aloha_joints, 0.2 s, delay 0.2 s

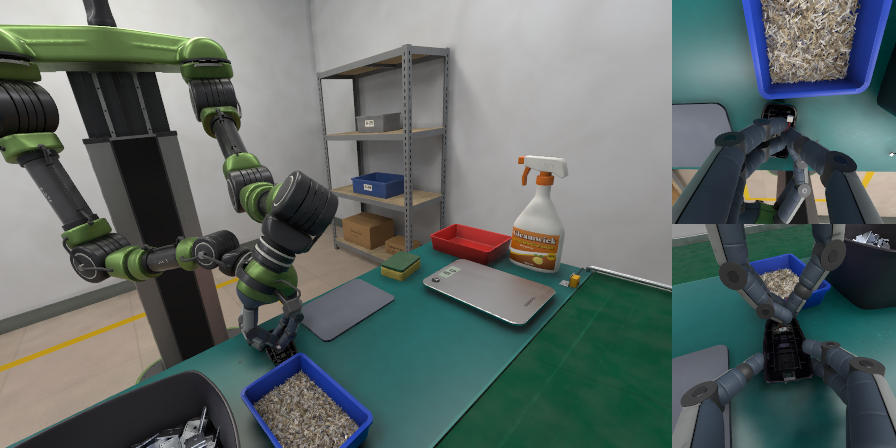R joints -38 11 91 -9 -37 123, 634 81 23, 81 -19 -55, -23 -97 0, 39, tips 0 -27 144, 12 28 146, -12 31 147. L joints -8 47 55 41 -103 105, 680 63 57, -14 2 -99, -10 -100 0, 0, tips 0 5 145, 12 -5 147, -12 -4 147. Torso joints 494. Camera 1085 -80 390, -77 55 -33, 60 79 -9
[-0.144, 0.816, 0.962, 0.722, -1.803, 1.832, 0.00, 0.000, 0.005, 0.145, 0.012, -0.005, 0.147, -0.012, -0.004, 0.147, -0.660, 0.185, 1.592, -0.155, -0.651, 2.143, 0.31, 0.000, -0.027, 0.144, 0.012, 0.028, 0.146, -0.012, 0.031, 0.147, 0.494]

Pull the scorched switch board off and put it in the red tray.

[-0.138, 0.801, 1.028, 0.721, -1.822, 1.862, 0.00, 0.000, 0.002, 0.145, 0.012, -0.002, 0.146, -0.012, -0.003, 0.146, -0.660, 0.186, 1.591, -0.153, -0.650, 2.142, 0.19, 0.000, -0.020, 0.143, 0.012, 0.022, 0.145, -0.012, 0.023, 0.145, 0.494]
